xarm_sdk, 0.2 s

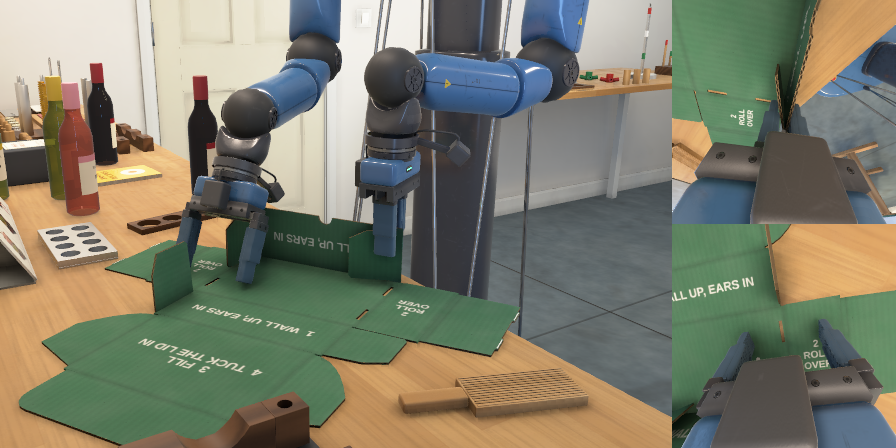R 505 -146 20, 46 1 -89, 1 -100 0, 94. L 399 71 58, 1 0 -100, -100 0 -1, 17. Base. Camera 1227 413 371, -85 -43 -30, -46 89 0
right.set_servo_cartesian([504.7, -146.1, 19.6, -180.0, -27.4, 0.8])
right.set_gripper_position(849)
left.set_servo_cartesian([399.2, 71.3, 57.5, -179.6, 0.0, -89.9])
left.set_gripper_position(151)
base.move(0.0, 0.0, 0.0)

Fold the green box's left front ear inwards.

right.set_servo_cartesian([503.8, -147.0, 4.7, -180.1, -27.1, 0.8])
right.set_gripper_position(850)
left.set_servo_cartesian([402.3, 70.9, 56.6, -180.0, -0.1, -89.9])
left.set_gripper_position(146)
base.move(-0.2, 0.0, 0.0)
